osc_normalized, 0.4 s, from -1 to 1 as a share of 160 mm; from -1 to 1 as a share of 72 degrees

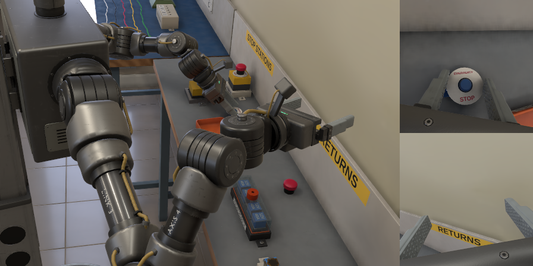R 460 -459 1258, 96 26 -7, 27 -95 17, 110. L 627 136 891, 61 -35 -71, -50 -87 0, 51. Camera -95 -1065 1724, 37 74 -56, 91 -41 6

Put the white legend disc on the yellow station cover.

[0.000, 0.000, 0.000, 0.000, 0.000, 0.000, -1.00, -0.032, 0.086, 0.255, 0.000, 0.000, 0.000, 0.15]
